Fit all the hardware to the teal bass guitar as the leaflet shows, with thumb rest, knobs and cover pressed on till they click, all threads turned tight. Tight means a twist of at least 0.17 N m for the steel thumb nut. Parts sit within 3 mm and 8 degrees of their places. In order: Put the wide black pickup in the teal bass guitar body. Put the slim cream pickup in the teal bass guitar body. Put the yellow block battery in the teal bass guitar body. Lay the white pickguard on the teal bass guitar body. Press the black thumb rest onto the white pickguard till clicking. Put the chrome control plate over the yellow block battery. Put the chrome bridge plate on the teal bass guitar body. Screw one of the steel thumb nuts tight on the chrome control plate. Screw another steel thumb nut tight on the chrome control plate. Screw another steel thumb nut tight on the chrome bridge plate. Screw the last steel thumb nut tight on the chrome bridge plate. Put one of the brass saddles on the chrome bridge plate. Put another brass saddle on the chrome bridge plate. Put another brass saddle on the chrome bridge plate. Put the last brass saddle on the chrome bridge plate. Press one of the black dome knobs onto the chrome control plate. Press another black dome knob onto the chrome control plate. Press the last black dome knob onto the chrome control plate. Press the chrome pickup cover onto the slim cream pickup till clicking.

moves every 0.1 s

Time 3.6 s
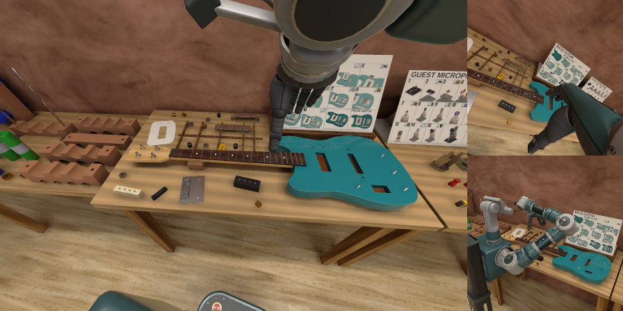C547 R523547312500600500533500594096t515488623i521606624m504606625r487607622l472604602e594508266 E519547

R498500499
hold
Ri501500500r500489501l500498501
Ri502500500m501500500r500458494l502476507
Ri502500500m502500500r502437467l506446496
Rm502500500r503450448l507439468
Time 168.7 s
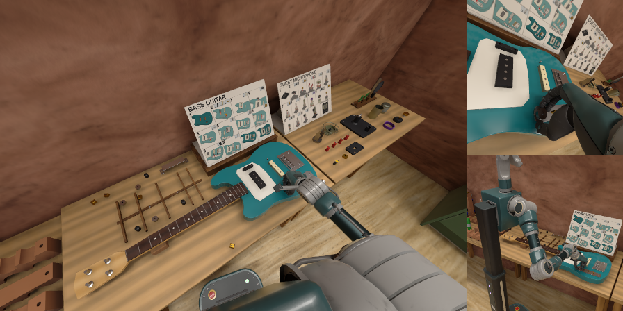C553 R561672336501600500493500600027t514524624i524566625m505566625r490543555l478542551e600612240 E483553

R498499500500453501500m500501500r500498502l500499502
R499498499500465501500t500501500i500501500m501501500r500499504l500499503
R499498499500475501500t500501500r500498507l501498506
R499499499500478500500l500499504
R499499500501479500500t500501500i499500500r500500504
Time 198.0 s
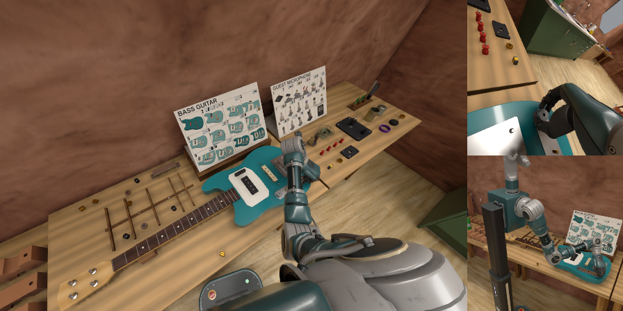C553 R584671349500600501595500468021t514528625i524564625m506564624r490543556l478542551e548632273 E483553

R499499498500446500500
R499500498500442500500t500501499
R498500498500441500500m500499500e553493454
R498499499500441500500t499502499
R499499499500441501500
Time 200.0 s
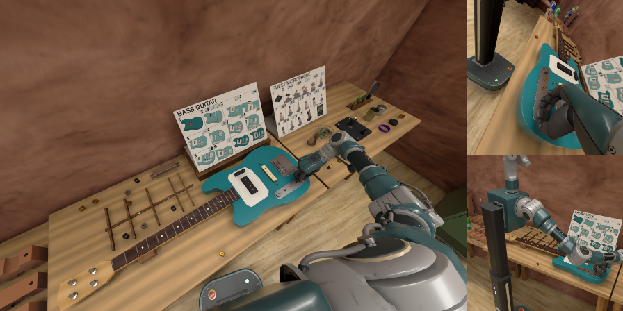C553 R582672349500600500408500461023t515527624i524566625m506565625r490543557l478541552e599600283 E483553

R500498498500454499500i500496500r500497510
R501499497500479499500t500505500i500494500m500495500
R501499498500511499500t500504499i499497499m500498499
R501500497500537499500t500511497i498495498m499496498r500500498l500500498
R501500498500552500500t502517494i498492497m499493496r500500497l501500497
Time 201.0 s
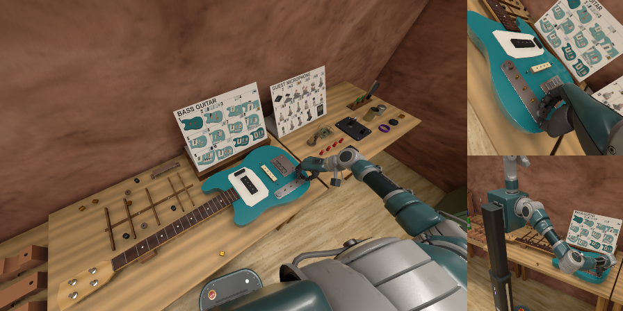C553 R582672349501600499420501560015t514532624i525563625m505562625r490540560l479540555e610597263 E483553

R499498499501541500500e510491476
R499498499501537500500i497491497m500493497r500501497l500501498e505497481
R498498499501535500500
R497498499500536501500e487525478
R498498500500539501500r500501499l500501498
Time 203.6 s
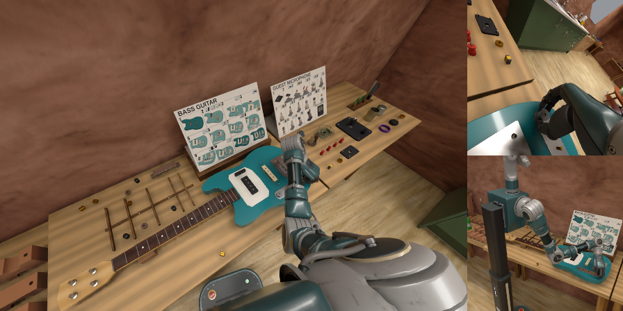C553 R584672349501600500590500456024t515526624i524565625m505565624r490542556l478542551e550631275 E483553

R498498498500448501500i500501500m500501500r500500501l500499501e534508454
R498499498500443501500r500498503
R499499499501441500500t500501500l500499501
R499499499501441500500m501501500r500499505l501499505e557486457
R498499499501442501500l501499504
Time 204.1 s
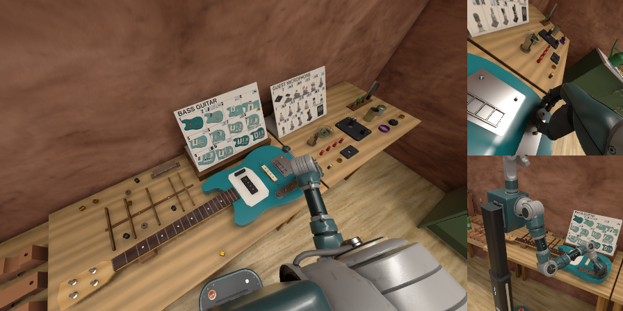C553 R583672349501600499580500560025t515526624i524566625m506566625r490540560l478540553e572631252 E483553

R498499499501441501500i500501501m501501501r500499503
R499499499501441501500r500500502l500500502e570453487
R499498499501447501500r500500502
R500498500501455501500r500500502l500500502
R499498500501459501500r500500502
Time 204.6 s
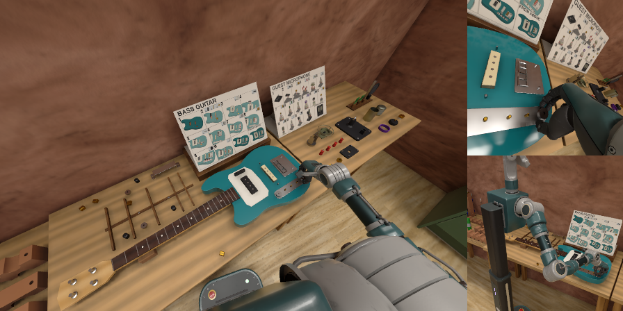C553 R581672349501600499493501600026t515526624i524567626m507567625r490540564l478540557e604608247 E483553

R500498500501462501500l500500502
R502498501500465500500r500501501e521461528
R503499501500467500500l501500501
R501499500500466500500r500500501
R500498500501462501500
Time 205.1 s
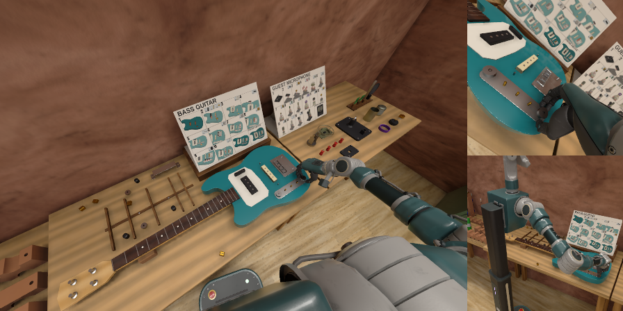C553 R582672349501600499433502574026t515526624i524567626m507567626r490540566l479539559e613592259 E483553

R499498500501458501500
R498499500500452501500
R498500499500446500500
R498499499500442500500
R499499499500441499500i500498500m500499500
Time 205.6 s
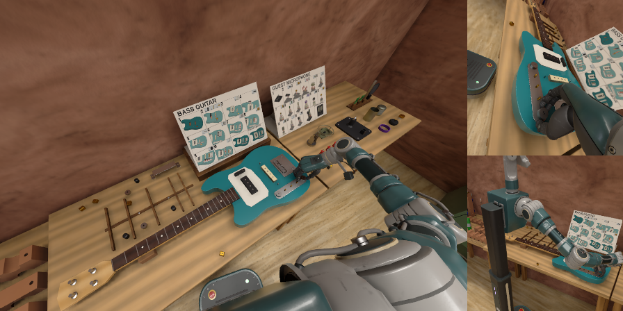C553 R582672349500600500400500503026t515526624i524567626m507567626r490540566l479539559e602599278 E483553

R500498499500446499500t500504501i500493500m500494500
R500498498500454499500
R501499498500479499500t500505500i500498500m500494500
R501500498500511499500t500503499i499496499m500498499
R501500498500537499500t501509497i498493498m500496498r500500499
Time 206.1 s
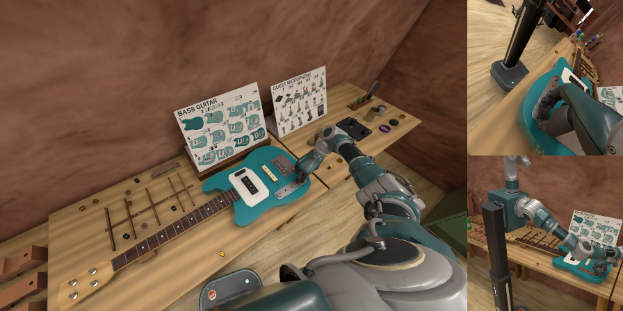C553 R583672349500600500417500444019t515529625i524564626m507562626r490540566l479539559e595599290 E483553

R501500498500552500500t502515496i498490497m499493497r500500497l500500497
R501499499500558500500t503518494i498489496m499491496e530497453
R501499499500560500500t503517495r500500497
R500499499500556500500m500491496r500500497l501501498
R500498499501550500500r500500497l501501498
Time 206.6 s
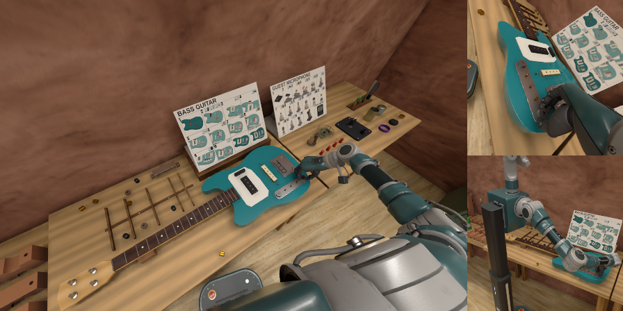C553 R582672349500600499405501530016t514531624i524562626m506562625r490540563l479540556e609597267 E483553

R501498499501546499500r500500497l500501498
R500498499501542499500
R499498499501537500500r500501497l500500498e505497482
R498498499501534501500e490524474
R498498499501536501500r500501498l500501498e478541470
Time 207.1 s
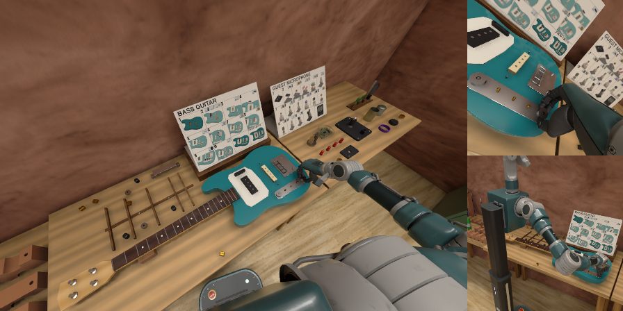C553 R581672349500600499457501590016t515531624i524562626m506561625r490541558l479541553e612595254 E483553

R498498499500539500500
R498498499500541499500r500501499l500501499
R499499500500547499500
R499499500500553500500
R499499500500557499500r499501499l500500499
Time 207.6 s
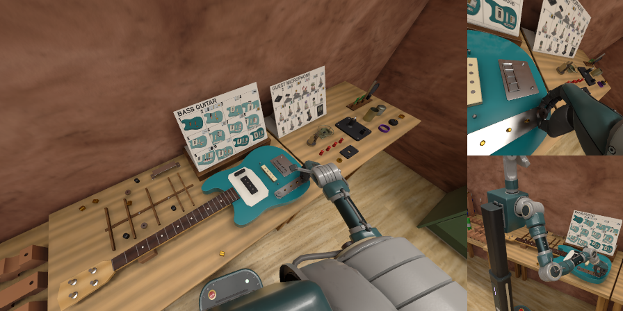C553 R582672350499600500538500592016t515531624i524562626m506561625r490542557l478542551e589622245 E483553

R499499500499558499500
R500499501499559499500e439524537
R500499501499559499500
R500498500499558499500
R499499500499558499500t503516495i498492498m500495498r500501500e464495554
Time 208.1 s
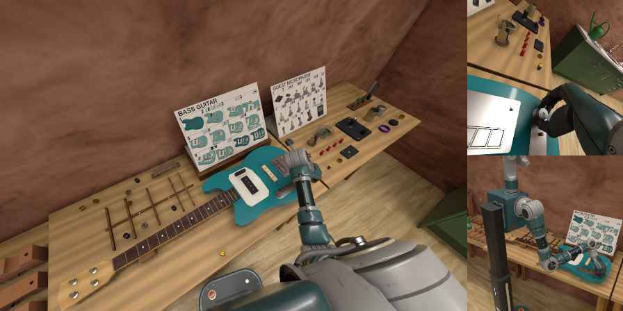C553 R584672349499600501600501509016t514530624i524561625m506560625r490542556l478542551e557634263 E483553

R499499500499552499500t502507498i499497499m500498499
R500498500499543499500t501500500i500501500m500500499r500499500
R500498500499517500500t501499500m500501500r500499500
R499498500500485500500t501499500i500502500m500502500
R500498499500461500500t501498500i500502500m500502500e525509466
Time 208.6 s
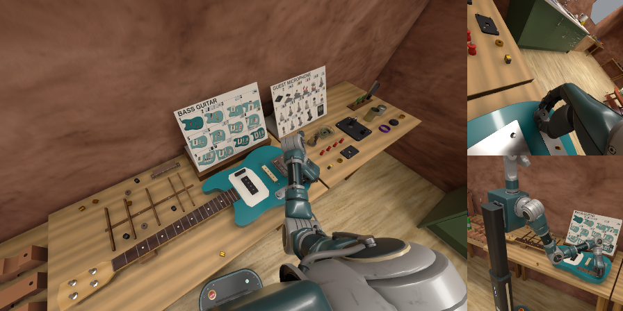C553 R584672349500600500593500462020t514527625i524562625m506563625r490542556l478542551e550631275 E483553

R499499499500448500500t500497500i500504500m500503500
R499499499501443500500t500497500
R499499499501441501500e551494453
R499499500501441501500t500501500i500502500m500501500r500498502l500499501
R499499500501441501500m500501500r500499506l501498505
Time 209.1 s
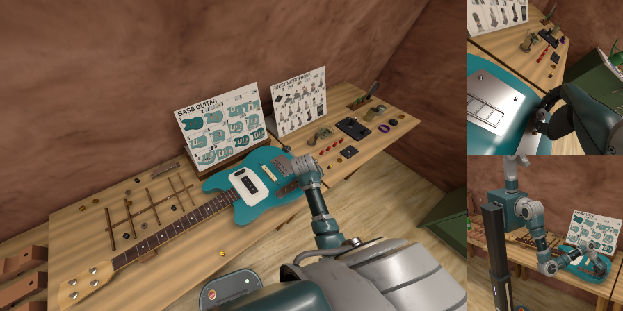C553 R583672349500600499580500559027t514524625i524566625m506566625r490541556l478542551e573631252 E483553

R498499499501441500500m500501500r500499505l500499504e567464475
R498499499501441500500m500501500l501499506
R499499499501447501500r500500502
R500498500501454502500r500500502l501499504
R499498500501458501500r500500502l500500502
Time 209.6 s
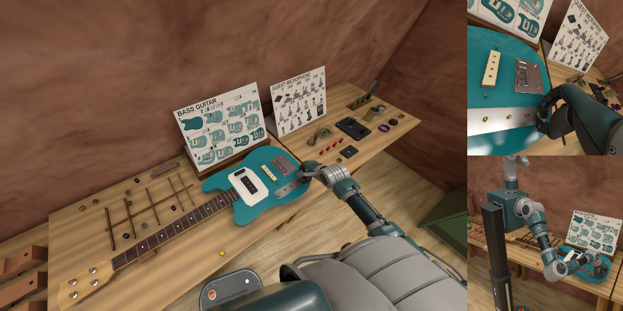C553 R581672349501600499493501600027t514526625i524567625m506567625r490540563l479539558e605607248 E483553

R500498501501463501500t501501500r500500502l500500501
R502498501501467500500r500500502e520462528
R503498501501468500500r500500502
R501499500500467500500
R500498500500462500500
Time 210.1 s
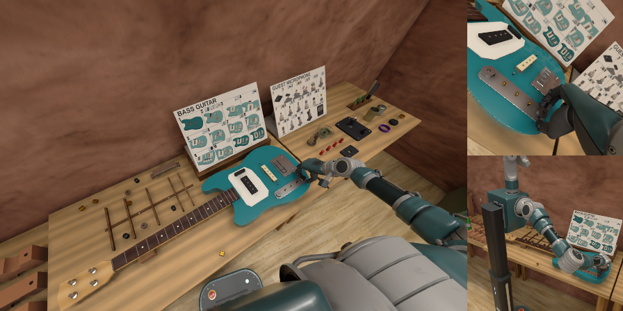C553 R582672349501600499439501579026t515526625i524567625m506567625r490540565l478539559e614591260 E483553

R498498500500458501500
R498499500500453501500
R499500499501446500500
R499499499501442500500
R499499499500441500500
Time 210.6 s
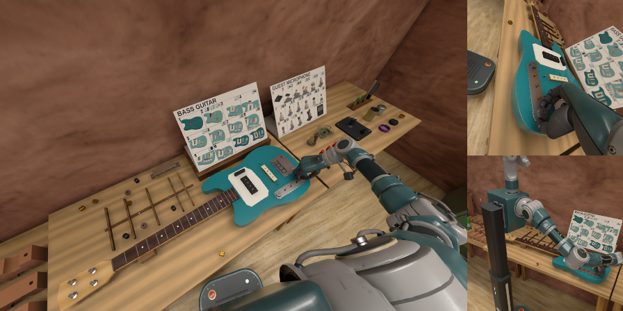C553 R582672349500600501400500494026t515526625i524567625m506567625r490540566l478539559e603598278 E483553

R499499499500445499500t500506500i500495500m500496500
R499498499500453499500
R500498498500468499500t500505500i500495500m500496500
R501499498500485499500t499500499i499500500m500495500
Rt500505498i499497499m500499499
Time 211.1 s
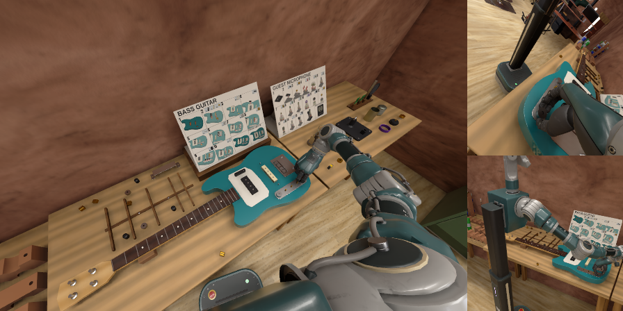C553 R582672349499600500427499431019t515530625i524565626m506563625r490540566l478539559e592598293 E483553

Rt501512496i499493498m500497498r500500498l500500498
Rt502517495i499491497m500495497r500500497l501500497
R500500498500508499500t502517495i499490497m500493497
R500500497500523499500r500500497l501501498
R500500497500539500500t503513496i498492497m500494498r500500497l501500498
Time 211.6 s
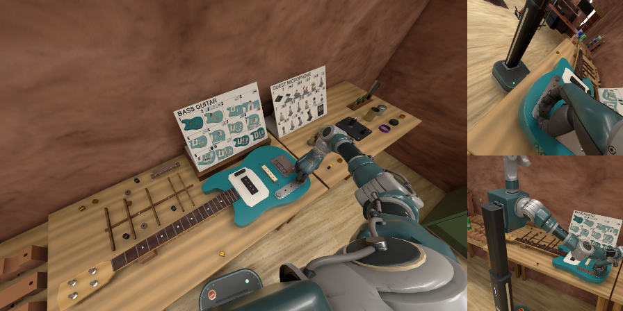C553 R583672349500600500418500443016t514532624i524564625m506562624r490540563l479540556e595599290 E483553

R500500497500551500500t504515496i498491498l500500498e527500462
R500500498500558500500t504516495r500500497l500500498
R500500498500560500500i498491497l500500498
R500500498500556500500i498490497m500493497r500501497l500501498
R499499498500550500500
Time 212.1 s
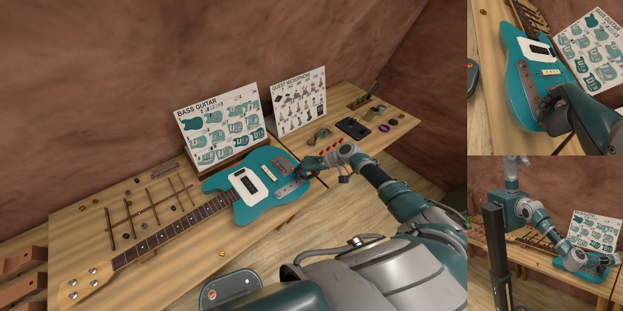C553 R582672350501600499407501537016t514532624i524564625m506562624r490540558l479540553e609596268 E483553

R500499498501546500500
R499499499501541500500m499494498r500501499l500501499
R498499499501537500500e507494483
R497499499501534501500t503514496i499491497l500501499e494519476
R497499499501534501500t503512497i499492498m500497499r499501499e481538470
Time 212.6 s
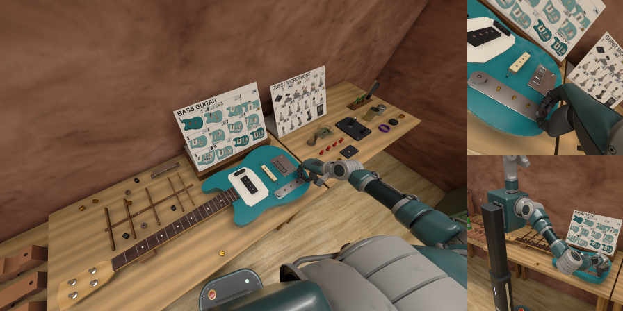C553 R582672349500600499456501590016t515531624i524563625m506561624r490541557l478542551e613594255 E483553

R497500499500538500500t503514496m500496499
R497500499500541500500t503516495i499491497m500495498r500501499
R498500500500546500500t503517495
R498500500499552500500t504517495i498491497
R498500500499557499500
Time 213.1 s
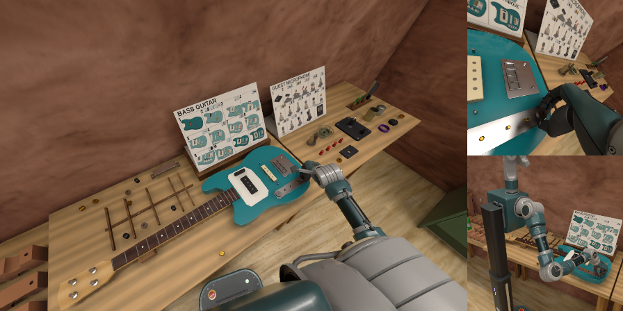C553 R582672350499600500534500594016t515531624i524563625m506561624r490542556l478542551e591621245 E483553

R498500501499559499500
R499500501499559499500e437527535
R499500501499559499500
R499500502499559499500
R499500502499558499500e459498554
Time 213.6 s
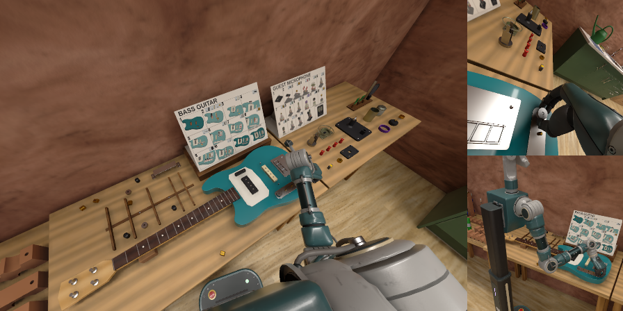C553 R584672349500600501599500513016t514530625i523562625m506560624r490543556l478542551e559634262 E483553

R500500501499554499500t502509498i500496499m500498500
R500500501499546500500t501500500i500501500m500499500e479487545
R500499500499524500500t502499500m500501500
R500499500499492500500t502499500i500502500m500501499
R499499499500465500500t502499500i500503500m500502499
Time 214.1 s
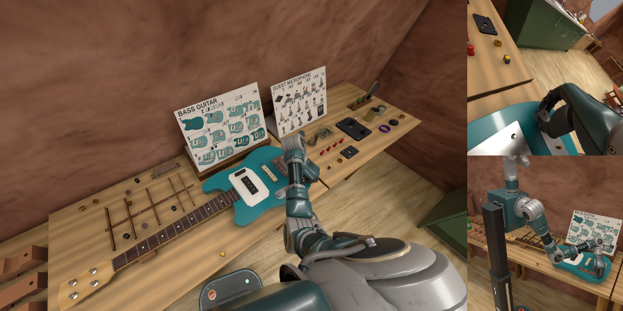C553 R584672349500600500592500460021t513527625i523563625m506562624r490543556l478542551e550631276 E483553

R499499498500450500500t502499500i500504500m500502500
R498499498500444500500i500502500m500503500e542504452
R498499499500441501500t500499499m500501500
R498500499500441501500
R498500499501441501500e561476462
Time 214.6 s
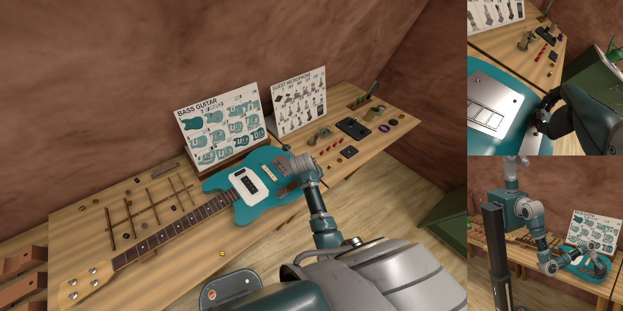C553 R584672350501600499583500556025t515525624i523566625m506565624r490543556l478542551e572631253 E483553

R498499499501441501500r500499502l500499501
R498499499501441501500t500501500i500501500m500502501r500497503l500500503
R498498499501445501500r500498506l500499504
R499498499501452501500m501502501l501497504
R499499499501457501500r500500503l501498505
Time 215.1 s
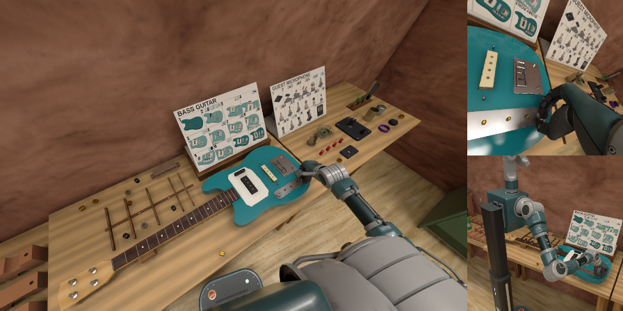C553 R581672350501600499496501600026t515526624i523567625m506566625r490540561l478540555e604608247 E483553

R500499500501462501500r500500502
R502498500501466501500r500500502l500500502
R502498500500469500500r500500502l500500502e510476524
R501498500500469500500r500500502
R499499500500464500500r500500502
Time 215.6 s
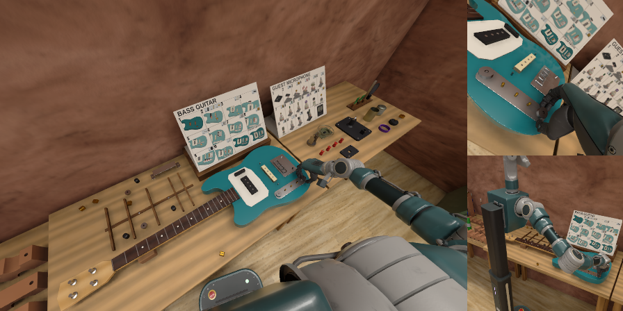C553 R582673349501600499442501581026t515526624i523567625m507567625r490540564l478539559e614591259 E483553

R499499500501459501500
R498499499501454501500
R498499499500448500500
R499499500500443500500
R499499500500441500500
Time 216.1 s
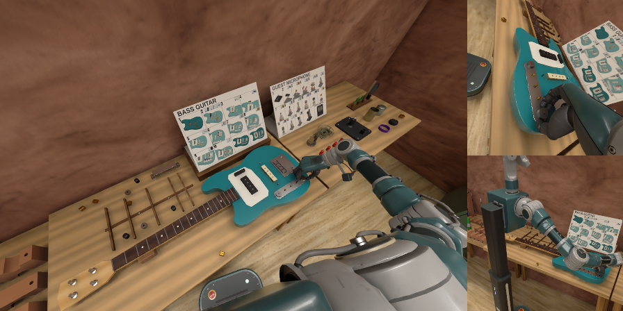C553 R582673349500600500400500500026t515526624i523567625m507567625r490540566l479539560e603598277 E483553

R499499499500443499500t500503500i500497500m500496500
R500499498500451499500t500504500i500496500m500495500
R501498498500467499500t500504500m500495500
R501499498500499499500t500504500m500496500
R501500497500528499500i500501500m500499500
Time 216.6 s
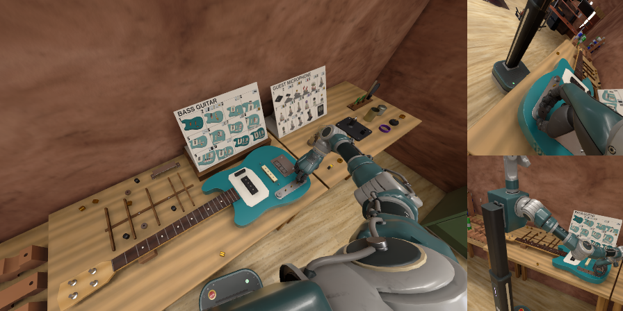C553 R583672349499600500420499440019t515530624i524565625m507562625r490540566l479539560e594599291 E483553

R501500497500547499500i500498499m500499499
R501500498500556499500t502509498i499495499m499495498r500501498l500500498e530498456
R500499498500560500500t503515495i499492498m499491496r500500497l501500497
R500499498500558500500t503515495i499492498
R500499498500552500500t503516495i499491498m500490497r500500497l501501497
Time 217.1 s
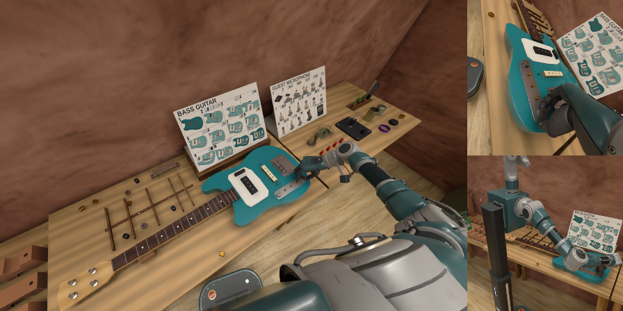C553 R582673349501600499405501532016t514532624i524564625m506562625r490540563l479539557e608597269 E483553

R500498499500547500500r500500497
R500498499501543500500l500500498
R499499499501538500500m499491496r500500497l500500498e511485485
R498499498501534500500e501505481
R497499498501532500500t503516495r500501497l500501498e488529473
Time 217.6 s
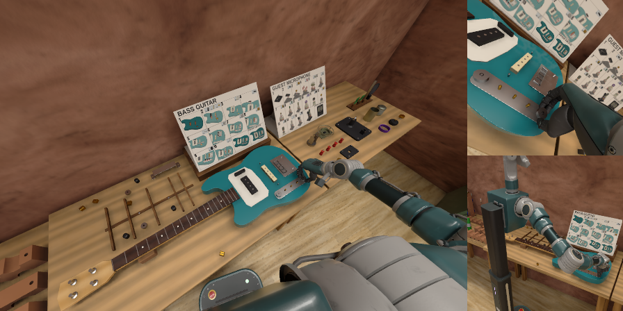C553 R582673349500600499447501585016t515531624i524563625m506560625r491540559l479540554e614591257 E483553

R497499498500535500500
R498499499500539500500
R498499499500542500500r499501499l500501498
R498499499500548500500
R498499500499554499500
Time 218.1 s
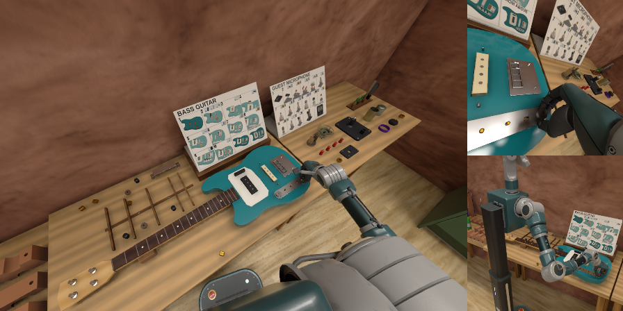C553 R582672350499600500525500597016t515531624i524563625m506560625r490542557l478542551e595617245 E483553

R498499500499558499500m500493497r500501499
R499499501499559499500
R499499501499558499500
R499499501499558499500e446512547
R499499501499559499500
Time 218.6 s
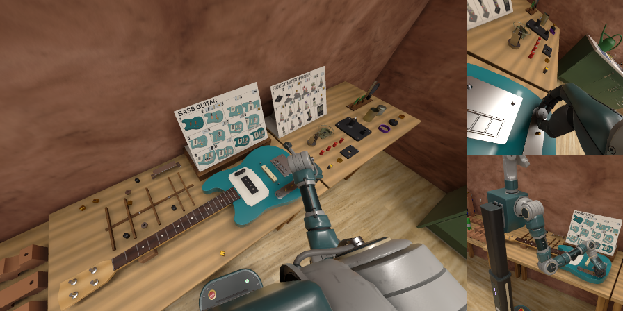C553 R584672349499600500594501535016t514530624i524562625m506560625r490542556l478542551e562633260 E483553

R500499501499557499500t503513496i499495498m500495498r500501500
R499499501499550499500t502505499i500499499m500498499r500501500
R499499501499540499500t501500500i500501500m500501500r500499500
R500499501499523500500t502499500i500502500m500501500r500499500
Rt503499500i500503501m500501500
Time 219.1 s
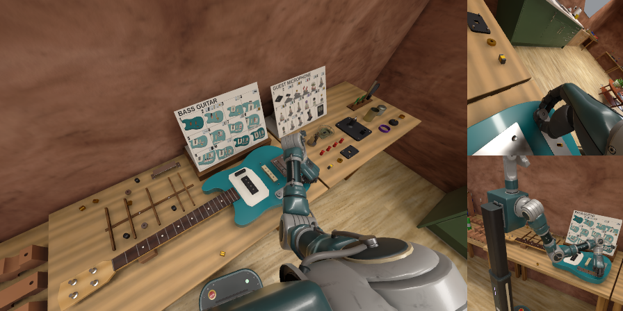C553 R584672349500600500585500447019t511528624i524563625m506562625r490542556l478542551e547630280 E483553

R499499499500501500500t503498500i500503500m500502500
R499499499t502498500i500503500m500503500
R499499499500500500500t501498500m500503500
R499499500500493500500t500499500
R499499499500478500500t500501500m500503500r500500501l500499501e514506481
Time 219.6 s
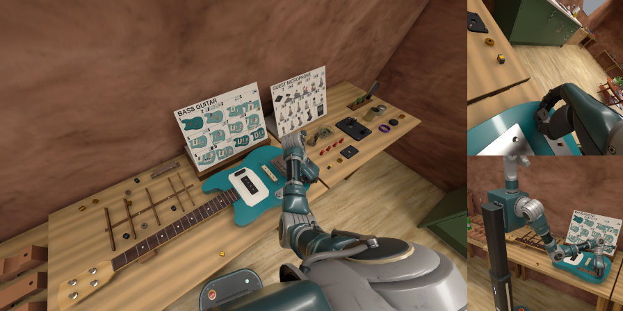C553 R584672349500600500586500449026t514525624i524567625m506565625r490542556l478542551e547630279 E483553

R500499498501463500500r500498503
R500499498501451500500r500499506l500498505
R499499499500445500500t501500500r500499504e541505452
R499500499500442501500r500499503
R499500499501441501500r500500502l501500502
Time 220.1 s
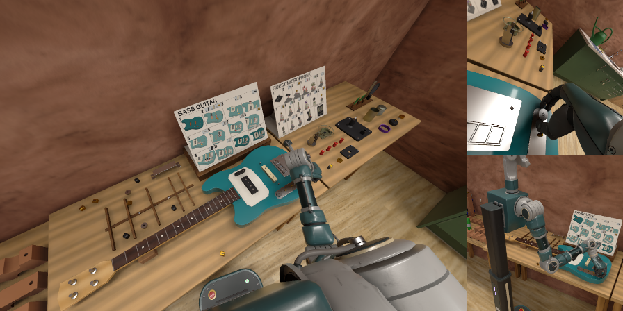C553 R584672349500600499594500535026t515526624i524567625m506567625r490540562l478539556e565633258 E483553

R499499499501442501500r500500502e560479461
R499499499501442501500r500500502l501500502
R499499499501442501500t499500500r500500502
R499499499502445501500i500501500
R500499500502452501500l500500501
